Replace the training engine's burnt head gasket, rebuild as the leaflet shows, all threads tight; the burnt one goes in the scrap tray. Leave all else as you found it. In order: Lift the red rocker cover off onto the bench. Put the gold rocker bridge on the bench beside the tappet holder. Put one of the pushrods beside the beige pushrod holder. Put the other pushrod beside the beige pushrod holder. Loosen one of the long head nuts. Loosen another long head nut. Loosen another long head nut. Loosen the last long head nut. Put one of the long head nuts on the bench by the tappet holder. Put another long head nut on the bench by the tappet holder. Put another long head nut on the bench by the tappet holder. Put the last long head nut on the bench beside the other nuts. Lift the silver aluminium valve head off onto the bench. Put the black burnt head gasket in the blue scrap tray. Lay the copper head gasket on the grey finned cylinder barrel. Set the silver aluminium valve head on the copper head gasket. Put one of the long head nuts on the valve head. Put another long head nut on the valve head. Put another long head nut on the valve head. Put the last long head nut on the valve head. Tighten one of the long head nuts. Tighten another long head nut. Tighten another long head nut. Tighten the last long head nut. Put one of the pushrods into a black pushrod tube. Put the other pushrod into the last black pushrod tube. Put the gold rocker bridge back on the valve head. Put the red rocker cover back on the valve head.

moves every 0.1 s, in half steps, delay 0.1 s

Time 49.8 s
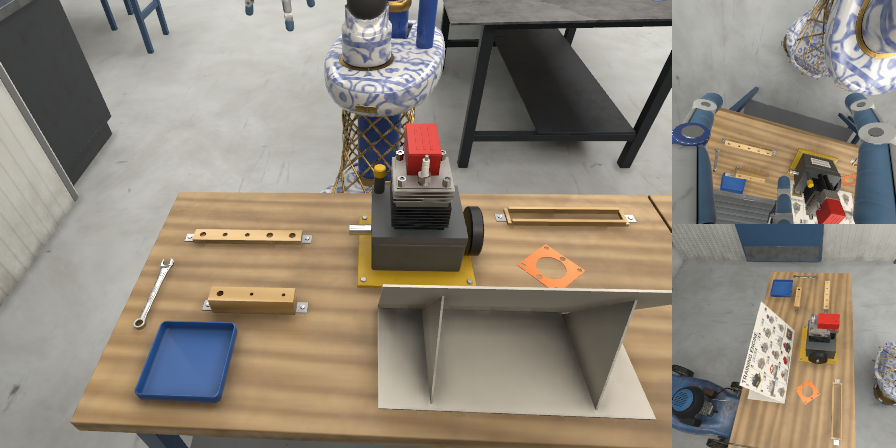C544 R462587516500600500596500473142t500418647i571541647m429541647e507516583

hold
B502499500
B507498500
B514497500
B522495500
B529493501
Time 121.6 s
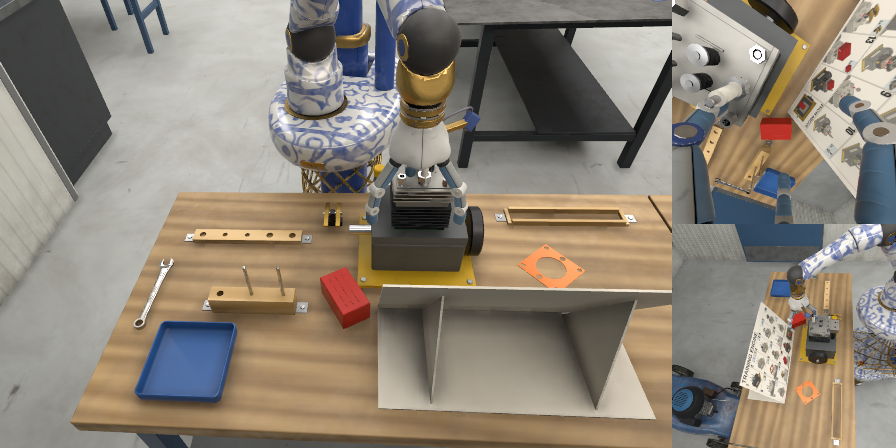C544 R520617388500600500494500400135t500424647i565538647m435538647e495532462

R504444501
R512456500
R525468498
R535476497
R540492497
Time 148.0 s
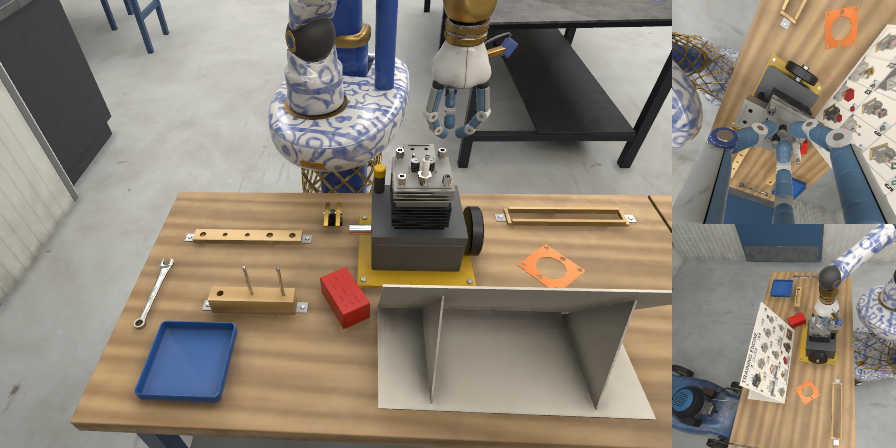C544 R539604416500600500494500400019t500481647i515508646m485508646e495521482

R499508504
R499508504
R498508506
R498508506
R499506504
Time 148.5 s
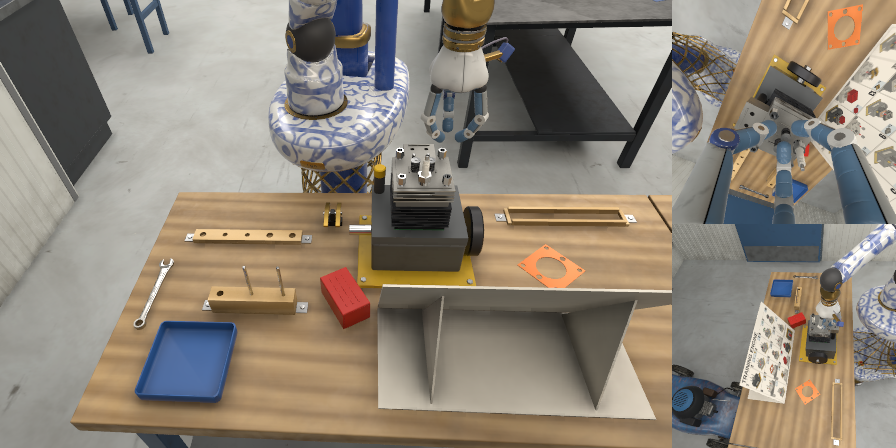C544 R538606418500600500494500400021t500482647i516509646m484509647e495521483

R499506504
R498508506
R498508506
R498508506
R499508504
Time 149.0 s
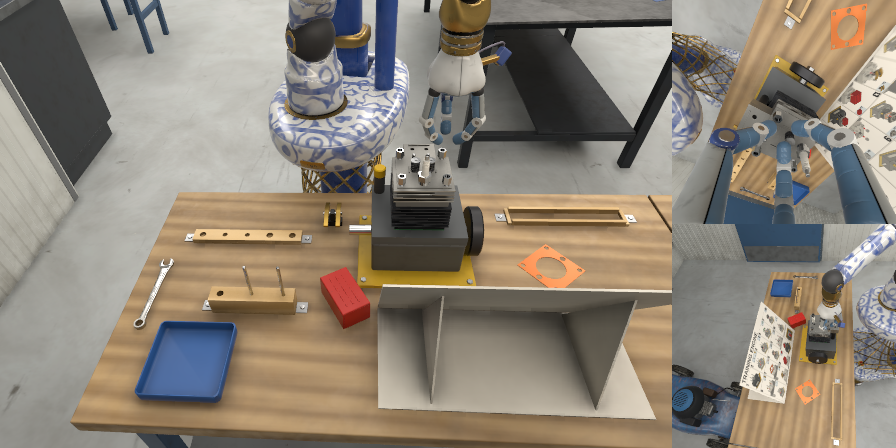C544 R538608419500600500494500400021t500482647i516509646m484509647e495521484

R499508504
R498508506
R498508506
R498508506
R499508504
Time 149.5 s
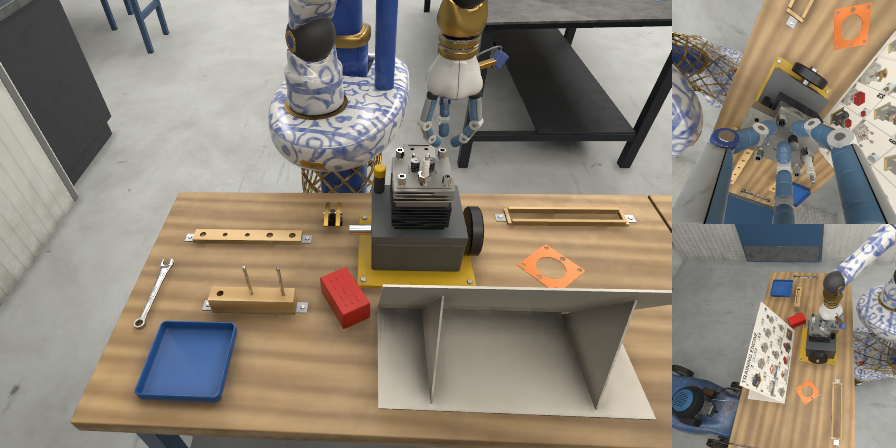C544 R538610421500600500494500400021t500482647i516509646m484509647e495521484

R499506504
hold
hold
hold
R500506500
R502514501
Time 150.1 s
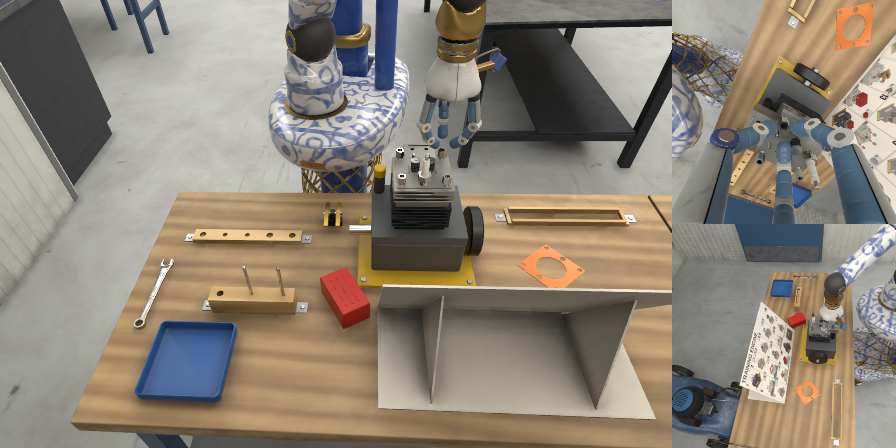C544 R538612421500600500494500400021t500482647i516509646m484509647e495521484

R502522501
R502526501
R500524500
R499518502
hold
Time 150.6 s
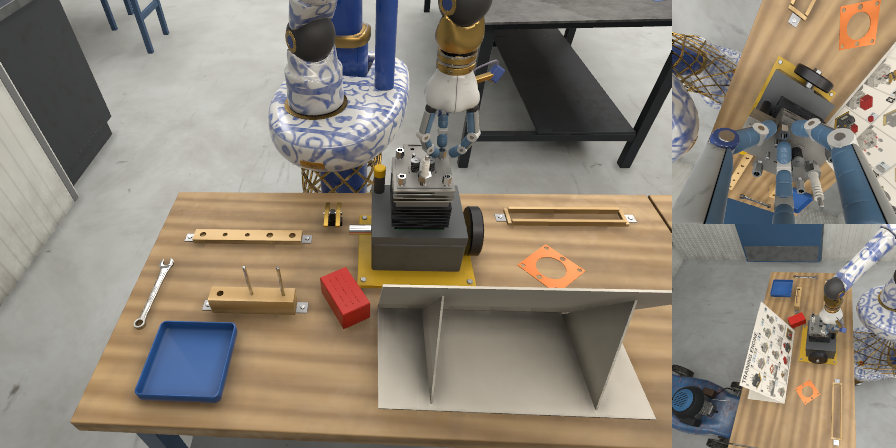C544 R538617421500600500495500400021t500482647i516509646m484509647e496521482

hold
hold
R500500500t500506500i496498500m504497500
hold
Rt500506500i496497500m505497500
Rt500504500i496497500m505498500
